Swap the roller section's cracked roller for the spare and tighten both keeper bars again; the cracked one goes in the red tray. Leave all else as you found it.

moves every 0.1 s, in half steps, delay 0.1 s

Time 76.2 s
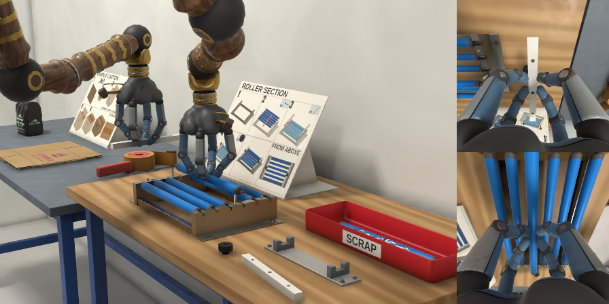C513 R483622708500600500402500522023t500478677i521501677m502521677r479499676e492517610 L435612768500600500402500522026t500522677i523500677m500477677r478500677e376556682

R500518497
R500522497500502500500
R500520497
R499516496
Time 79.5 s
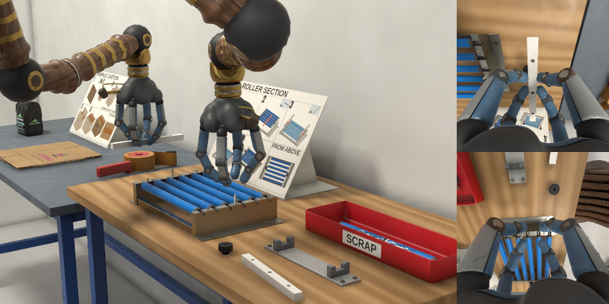C513 R499610655501600501404501528041t500470678i531500679m500531679r469500679e509521555 L435612767500600500402500522026t500522677i523500677m500477677r478500677e376556682

R528502399
R528502399497502500500
R527502400
R527502400499502501500
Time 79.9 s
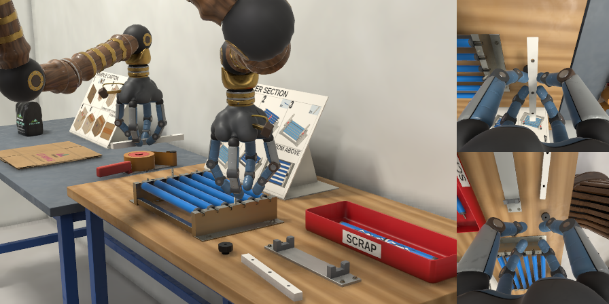C513 R505611633501600501405501530041t500470678i531500679m500531679r469500679e509518533 L435612767500600500402500522026t500522677i523500677m500477677r478500677e376556682

R527502400499504501500
R528500402
R527502403499502501500
R528504402
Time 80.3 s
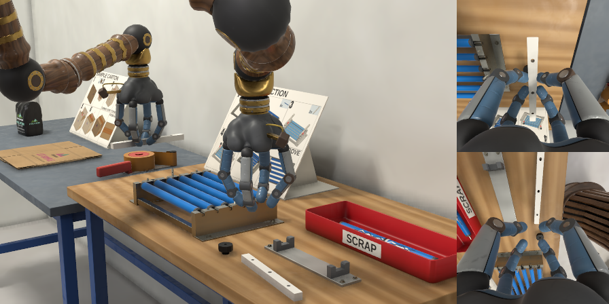C513 R512611611501600501405500532041t500470678i531500679m500531679r469500679e506513513 L435612767500600500402500522026t500522677i523500677m500477677r478500677e376556683

R525512405499502501500
R519532421499504501500
R514552442
R507554469
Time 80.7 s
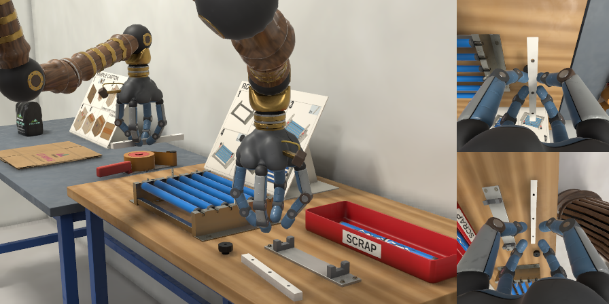C513 R517617592500600500406500534041t500470678i531500679m500531679r469500679e501507497 L435611767500600500402500522026t500522677i523500677m500477677r478500677e376556683

R500544489499502499500
R497524497
hold
hold
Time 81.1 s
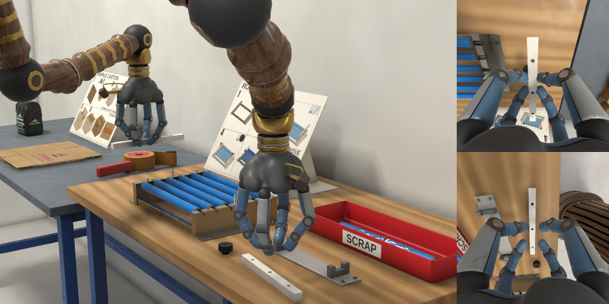C513 R518625589500600500406500535041t500470678i531500679m500531679r469500679e498510497 L435612767500600500402500522026t500522677i523500677m500477677r478500677e376556683

hold
hold
R499498501
R497498503
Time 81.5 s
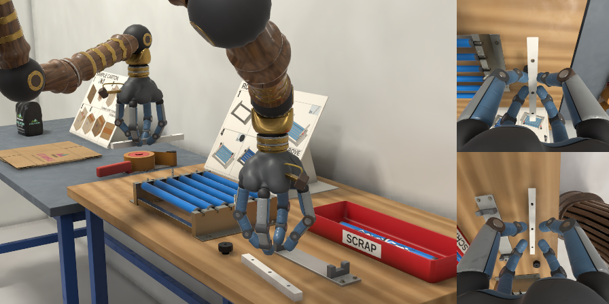C513 R518625589500600500406500535041t500470678i531500679m500531679r469500679e498510497 L435611767500600500402500522026t500522677i523500677m500477677r478500677e376556683

hold
hold
hold
R499524501
R499550501
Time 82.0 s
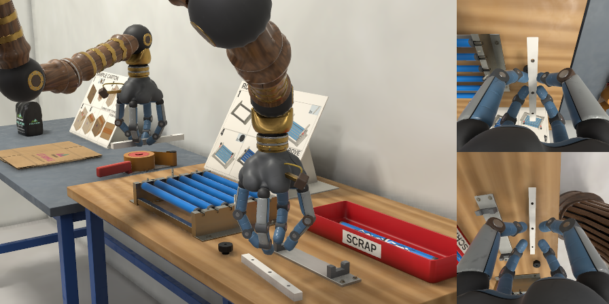C513 R518625590500600500406500535041t500470678i531500679m500531679r469500679e498510497 L435611767500600500402500522026t500522677i523500677m500477677r478500677e376556683

R499562501
R499562499501500499500
R497548500
R499528499
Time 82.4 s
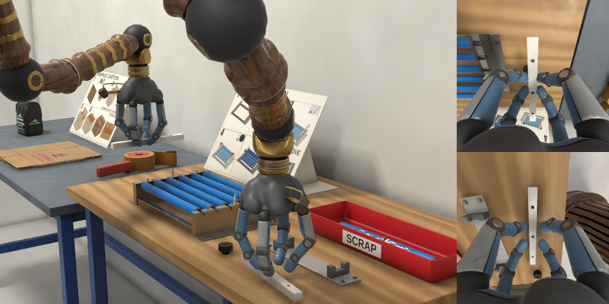C513 R518638590500600500406500535041t500470678i531500679m500531679r469500679e497516502 L435612767500600500402500522026t500522677i523500677m500477677r478500677e376556683

R496512498
R497502500
hold
hold
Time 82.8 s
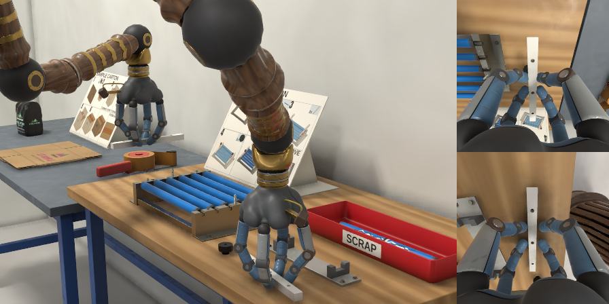C513 R518642590500600500406500535041t500470678i531500679m500531679r469500679e496518503 L435611767500600500402500522026t500522677i523500677m500477677r478500677e376556683

Rt500502500i498500500m500498500r502500500
Rt500507500i492500500m500492500r508500500
Rt500503501i497500500m500497500r503500500
Rt500503499i494500498m500494498r506500498
Rt500507497i489500495m500489495r510500495
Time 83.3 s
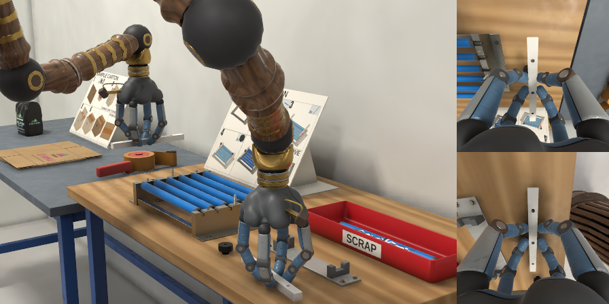C513 R518642590500600500406500535032t500474679i526500678m500526679r474500678e496518503 L435611767500600500402500522026t500522677i523500677m500477677r478500677e376556683

Rt500509496i486500494m500486494r514500494
Rr512501495
Ri490498496m498491496
hold
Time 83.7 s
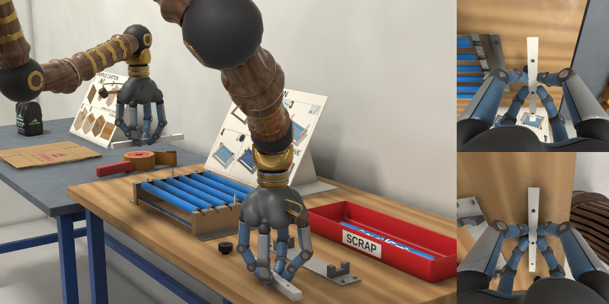C513 R518642590500600500406500535025t500477678i522502677m501522677r478498677e496518503 L435612767500600500402500522026t500522677i523500677m500477677r478500677e376556683

Ri491497495r509503495
Ri491496495
R497496500
R497482500 L500498494
R499462499 L505498487
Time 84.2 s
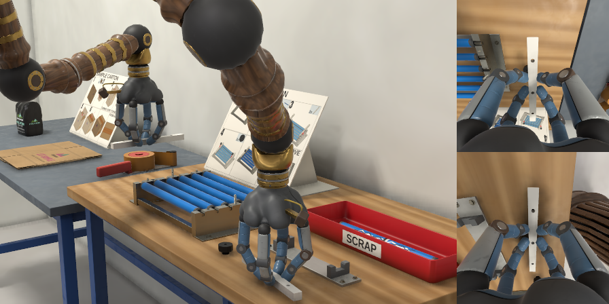C513 R518641590500600500406500535025t500477678i522501677m501522677r478498677e496517502 L435611767500600500402500522026t500522677i523500677m500477677r478500677e376556682

R499438499e508478482 L509498483
R497418500500502500500i491495496m496491496r509504496 L511498479
R497404508500518500500 L514498474
R491402522500536503500 L516498471
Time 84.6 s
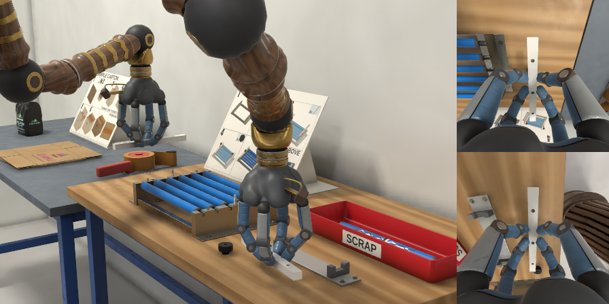C513 R518629590501600500406501535025t500477678i522501677m501522677r478498677e497512498 L437612764500600500402500521026t500522677i523500677m500477677r478500677e376556681

R484420550500544503500 L518500469
R478444579499546501500 L519500465
R472472595499548501500 L521500464
R469492604500548500500 L521500464
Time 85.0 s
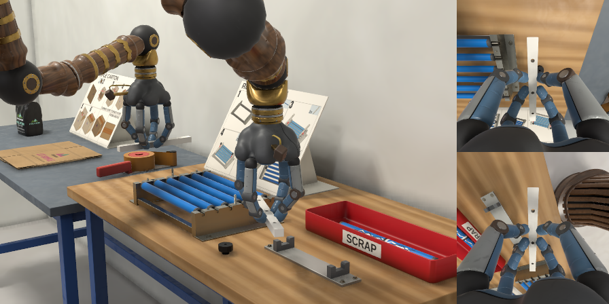C513 R515612600500600500422500562025t500477678i522501677m501522677r478499677e497515501 L442611756500600500402500521026t500522677i523500677m500477677r478500677e376557678

R469500607499546499500t500507496i491494495m495491495r510504495e483570596 L521498464
R469500604499546499500 L521498461
R467500602501546499500 L521498461
R470500602501546499500 L520500462
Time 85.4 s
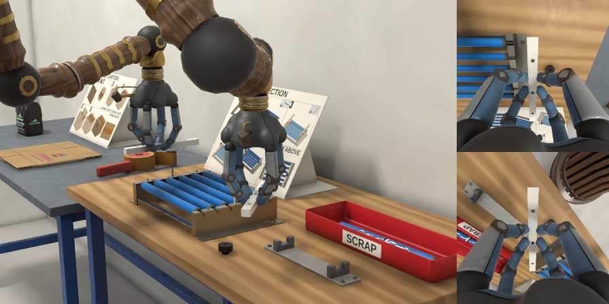C513 R509611623499600499449500586025t500477678i522501677m501522677r478499677e494530521 L447612748500600500402500522026t500522677i523500677m500477677r478500677e375558674

R470500602501548499500 L520500462499502499500
R470500602501546499500 L519504465
R469500601500544497500 L516510474
R470502600502544496500i492493496r510505495 L511516479
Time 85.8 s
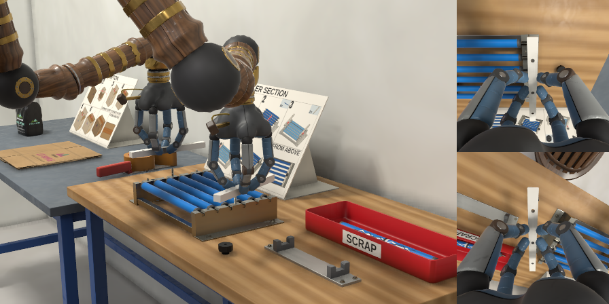C513 R502611649499600499488501599025t500477678i522501677m501522677r478499677e487541549 L453613739500600500403500522026t500522677i523500677m500477677r478500677e375558672

R473506594503544497500e487508589 L506518486
R475512587503542497500e492502582 L502520490
R484526559503526497500e490502556 L500518494
R492536527504510499500e491502525 L500512497
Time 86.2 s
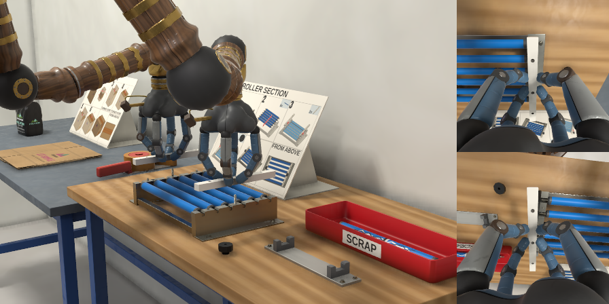C513 R497613667499600499518502598025t500477678i522501677m501522677r478499677e485542564 L454617737500600499403500522026t500522677i523500677m500477677r478500677e375558671

R497524506504502499500 L500504497
Ri492492496m494492496r510506495 L499500496501500499500
R502498496
hold
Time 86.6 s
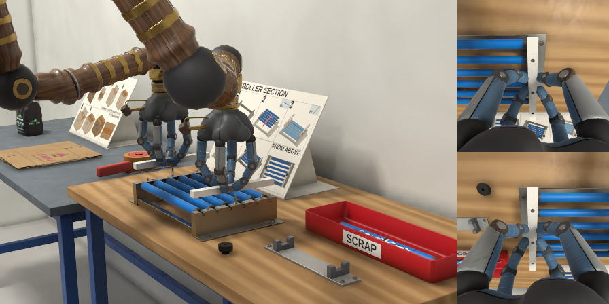C513 R496619671499600499522501598025t500476678i522501677m501522677r478499677e483542567 L454619737500600500403500522026t500522677i523500677m500477677r478500677e374558670

hold
hold
hold
R501498499
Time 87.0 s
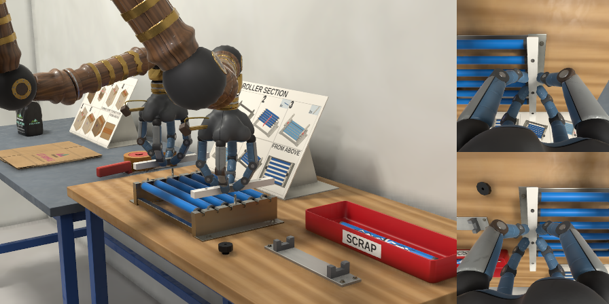C513 R496619671500600500522500598025t500476678i522500677m501522677r478499677e483543567 L454619737500600500403501522026t500522677i523500677m500477677r478500677e374558670

hold
hold
hold
R499500499 L497500497
R499504499501500499500 L497504497
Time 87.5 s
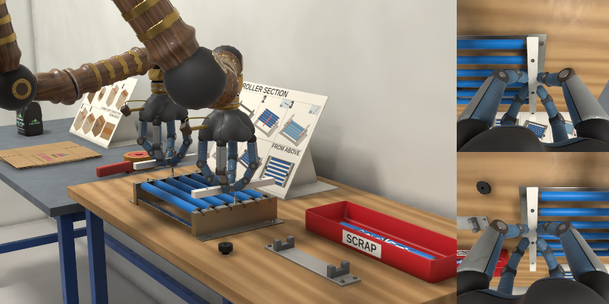C513 R496619671500600500522500598025t500476678i522500677m501522677r478499677e483542567 L454619737500600500403501522026t500522677i523500677m500477677r478500677e374558670

R500508497m493492496r511506495 L499508499
R500508497501500499500 L499508499
R501508499 L500508497
R500508497 L499508496
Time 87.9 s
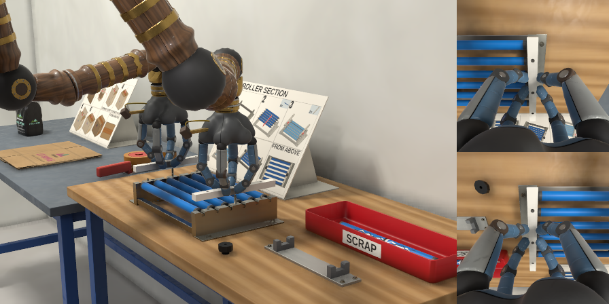C513 R496621671500600501522499598025t500476678i522500677m501522677r478499678e482543567 L454621737500600500403500522026t500522677i523500677m500477677r478500677e374558670

R499508499501502499500 L497508497
R499508499 L499508499
R497508497 L499508499
R499508499 L499508499
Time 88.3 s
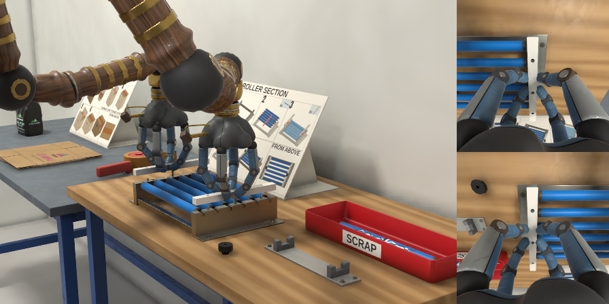C513 R497623671501600501522498597025t500476678i522500677m501522677r478499678e482543567 L454623737500600500403500522026t500522677i523500677m500477677r478500677e374559670

R499508499 L499510499
R499508499 L499510499
R499510499 L499508499
R500508497 L499508499
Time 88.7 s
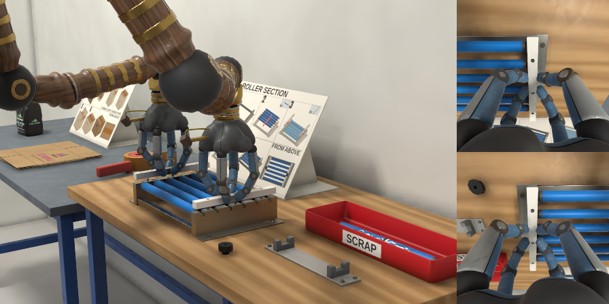C513 R497625671501600501522499597025t500476678i522500677m501522677r478499678e481544567 L454626737500600500403500522026t500522677i523500677m500477677r478500677e374559670

R499508496 L500508497
R497508497 L500506497
R499504499
hold
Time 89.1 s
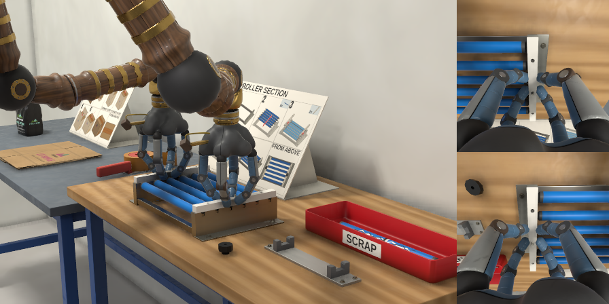C513 R497627671501600501523498597025t500476678i522500677m501522677r478499678e481544567 L454628737500600500403501522026t500522677i523500677m500477677r478500677e374559670

hold
R499498499
hold
hold
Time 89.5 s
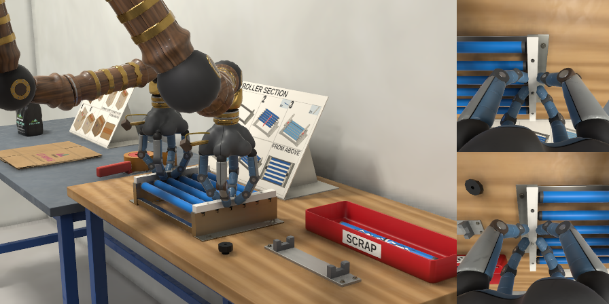C513 R497627671501600501522498597025t500476678i522500677m501522677r478499678e481544567 L454628737500600500403501522026t500522677i523500677m500477677r478500677e374559670

hold
R499500499t500505498i494496497m496494497r508504496 Lt500494497i495504498m496506497r506496497
R499502499500498500500t500501499i498498499m498498499r502501499 L499498499500498500500t500498499i499501499m499502499r502499499
Rt500499500i501500500m500501500r499500500 Lt500501500i501500500m500499500r499500500
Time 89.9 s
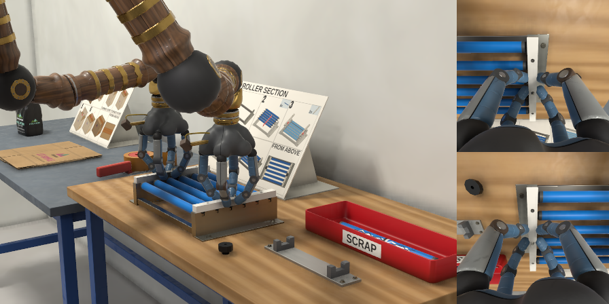C513 R497627671501600501522498597026t500476678i522501677m501522677r478499678e481544567 L454628737500600500402501522026t500522677i523499677m501477677r478500677e374559670

R499498499500500500500t500499500i501500500m500502500r498500500 L499496499t500502500i501501500r498500500
R499490496t500498500i502499500m499502500r498501500 L499488499t500502500i502501500m499498500r498500500
R499476496t500497500i503499500m499503500r497501500 L499476499t500503500i502501500m499498500r497499500
R499458496500494500500t500494500i507499500m499507500r493501500 L499460499501494499500t500506500i506501500m499494500r493499500
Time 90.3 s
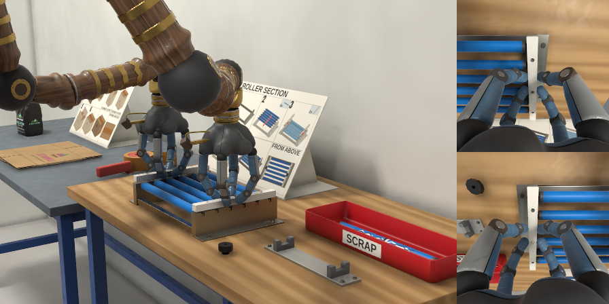C513 R497626671501600501522499598030t500474678i524501678m501524678r476498678e481544567 L454626737500600500402500521031t500525678i526499677m501475677r476501677e374559670

R496444490500482500500t500494501i508499501m499508501r493501501 L496448501500482500500t500507501i507501501m499493501r493499501
R495444463500460500500r494501501e528486465 L488442519500452500500i505501501m499495501
R496450435499440501500e536482439 L482446539500422500500r497500501
R497472415497430500500e533480422 L474466554499412501500i501500501m500499501r498500501
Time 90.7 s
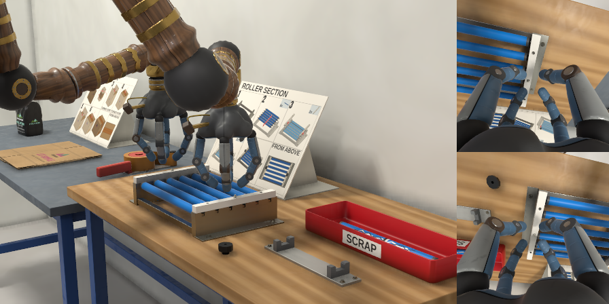C513 R496614666501600502500498600044t500468679i532500678m500531678r469499678e484542562 L452615740501600501400501494043t500532678i532500678m500469678r469500678e374558670

R494494404497428500500e532476415 L470488564499412501500
R493502399496428501500 L468500571500410500500t500501500
R493506399496426501500 L467506573500410500500
R494522409497428503500 L468520566500412500500
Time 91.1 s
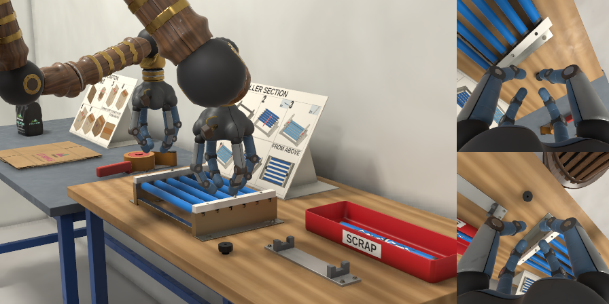C513 R495613645502600502447499585045t500468679i532500678m500532678r468500679e491537542 L446613755500600500427500431045t500532679i533500679m500468679r468500679e377557676

R497538423497434503500 L474536552500414500500
R497544450496448501500 L485542534500428500500
R499542479496462501500r499500500 L494540514501448499500
R499526493499478501500 L497524503503472500500
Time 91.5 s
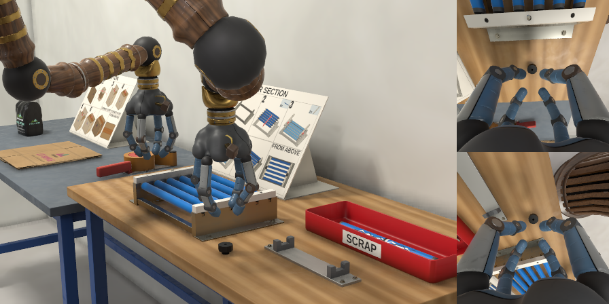C513 R494622631501600500414501550045t500467679i532500678m500532678r468500679e499528530 L442622765500600499482499402046t500533679i533500679m500468679r468500679e380555682

hold
L497498497
hold
hold
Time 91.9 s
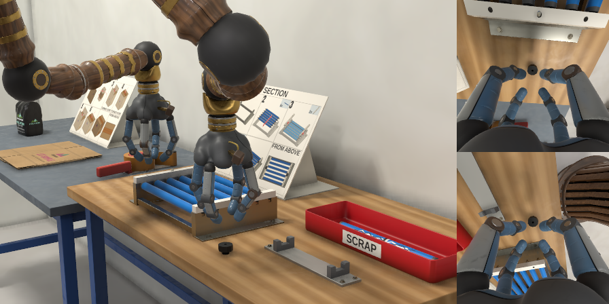C513 R494623631500600500412500547045t500467679i532500678m500532678r467500679e500527530 L442623765500600500486500401046t500533679i533500679m500468679r468500679e380555681

hold
R499526499 L500526500
R499554499 L500554500
R499568499500500500500 L499566499
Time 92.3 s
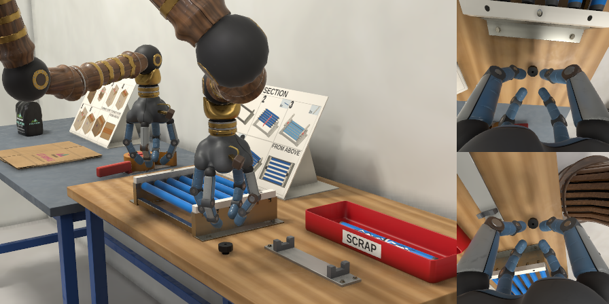C513 R494627631500600500412500548045t500467679i532500678m500532678r467500679e499528530 L442627765500600500486500401046t500533679i533500679m500468679r468500679e380555681

R499566499 L499566499
R497550497 L499552499
R497532497 L499532499
R499516499 L499512499
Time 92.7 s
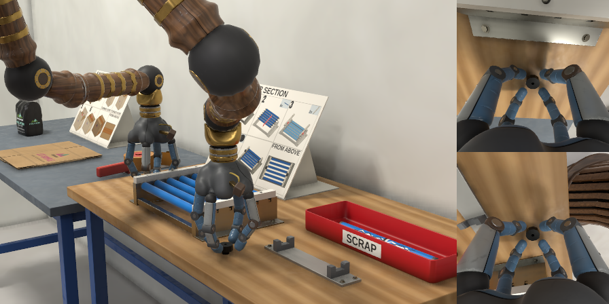C513 R494641631500600500412500548045t500467679i532500678m500532678r467500679e496532534 L442641766500600500486500401046t500533679i533500679m500468679r468500679e381555682

L497502497
hold
hold
Rt500503500i498500500m500498500r502500500 Lt500498500i497500500m500503500r503500500
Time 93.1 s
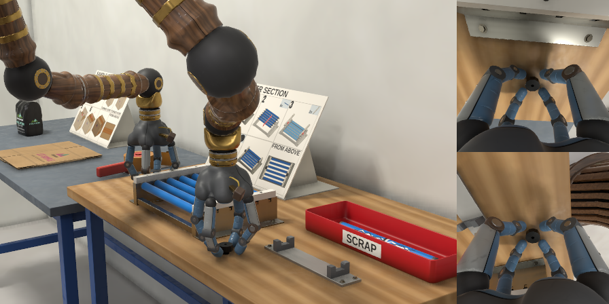C513 R494642631500600500412500548045t500467679i532500678m500532678r467500679e495532534 L442641765500600500486500401046t500533679i533500679m500468679r468500679e380555682

Rt500508500i493500500m500493500r508500500 Lt500492500i492500500m500509500r508500500
Rt500504500i498500500m500498500r503500500 Lt500496500i498500499m500502499r502500499
Rt500504498i494500498m500494498r506500498 Lt500496498i493500497m500507497r506500497
Rt500502500i498500500m500498500r502500500 Lt500499500i498500500m500503500r502500500
Rt500504501i497500501m500497501r504500501 Lt500497501i497500501r502500501
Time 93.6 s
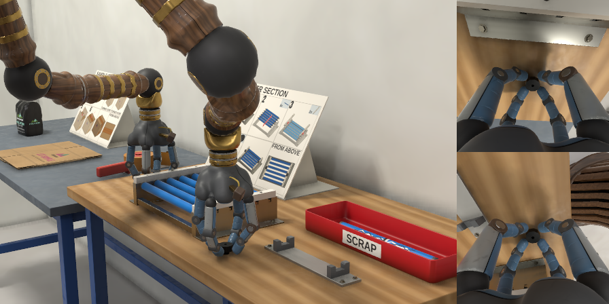C513 R494642631500600500412500548035t500473678i528500678m500528678r472500678e495532534 L442641765500600500486500401035t500527678i527500678m500473678r473500678e380555682

Rt500503501i498500501m500498501 Lm500502501r501500501
Rt500503500i496500500m500496500r505500500 Lt500496500i496500500m500503500r504500500
Rt500503498i496500498m500496498r504500498 Lt500497498i495500498m500505498r504500498
Rt500507497i491500496m500490496r509500495 Lt500494497i490500495m500511495r510500496
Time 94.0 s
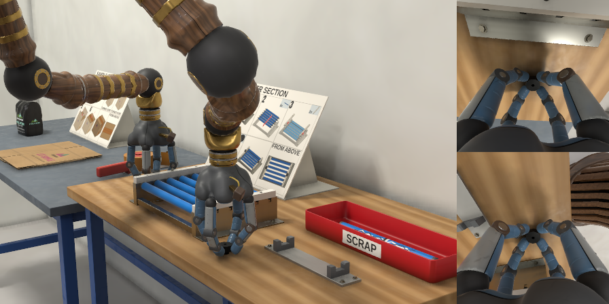C513 R494642631500600500412500548028t500477679i525500679m500525679r476500679e495532534 L442641765500600500486500401028t500524679i524500679m500476679r475500678e380555682

Rt500510495i486500493m500486493r514500493 Lt500491495i486500492m500515492r514500493
Rt500510495m500486493r513500493
Li487500494r512500494
Li488500494
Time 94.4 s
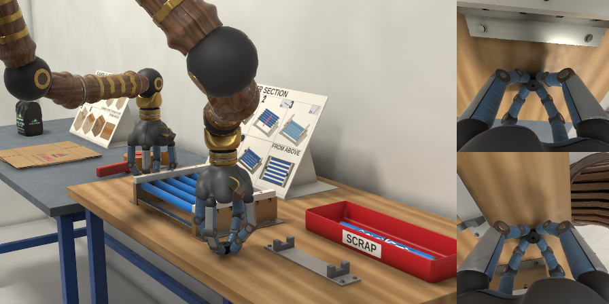C513 R494642631500600500412500548025t500479678i523500678m500523678r478500678e495532534 L442641765500600500486500401024t500523678i522500677m500479678r478500678e380555682

hold
Rm499487493
hold
R499494499500498500500 L499494499500498500500
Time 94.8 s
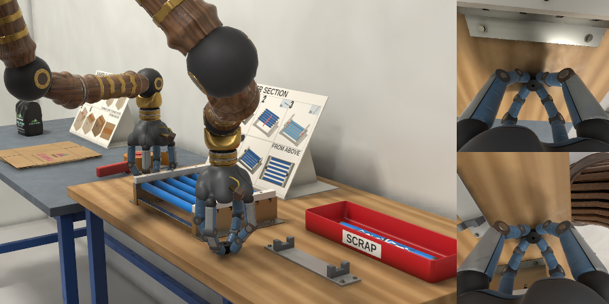C513 R494642631500600500412500548024t500479678i523499678m501523678r478500678e495532534 L442641765500600500486500401024t500523678i522500678m500479678r478500678e380555682

R499472499500490500500 L499476499500492500500
R499446499500480500500 L499454499500480500500
R499422499500456500500 L500432500500452500500
R499408501500430500500 L499418499500426500500
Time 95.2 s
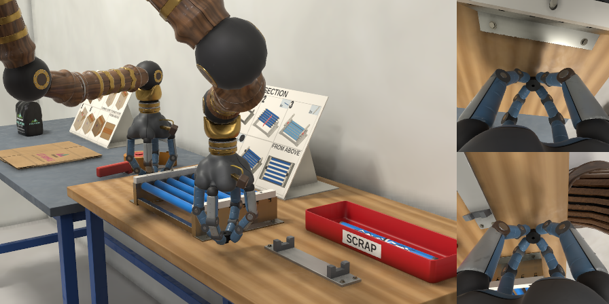C513 R494631631500600500405500530024t500479678i523499678m501523678r478500678e502526533 L442632766500600500506500400024t500523678i522500678m500479678r478500678e380555681

R501404513499420501500 L500412494500414500500
R503410530499418501500 L505416487497410500500
R507436557499422501500 L518432469497414500500
R509466577499426501500 L527450456499420501500
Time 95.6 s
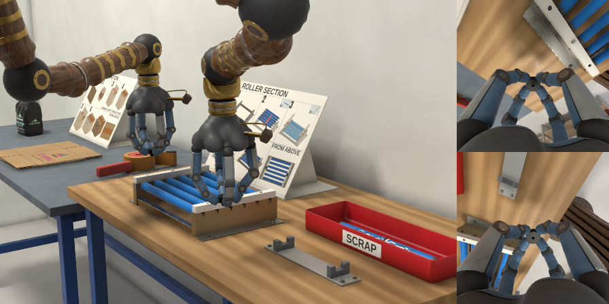C513 R496613638501600500405501470024t500479678i523499678m501523678r478500678e518508543 L444614762501600500566500425024t500523678i522500678m500479678r478500678e381556679

R509484585500428503500 L533472444499422501500
R510494587501430501500 L537488437499424501500
R512498585501432499500i487501493m498487493r511499494 L539498433500424500500
R512498585501432499500 L539504433499424499500
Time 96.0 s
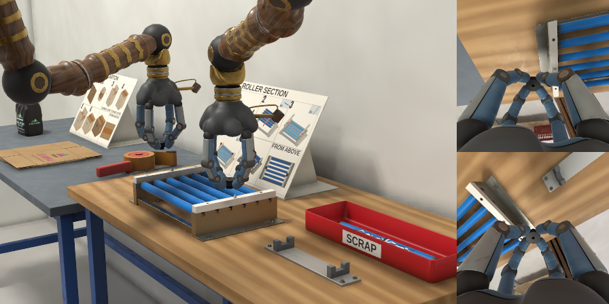C513 R498611657500600499435499424024t500479678i523499678m500523678r478500678e523499565 L452611749500600501597500476024t500523678i522500678m500479678r478500678e381557674

R509502582501430501500 L534512437499426499500
R508522567501434501500 L524528455499432499500
R506540544503444500500 L513540476499444499500
R502540520503462500500 L503534489500466500500
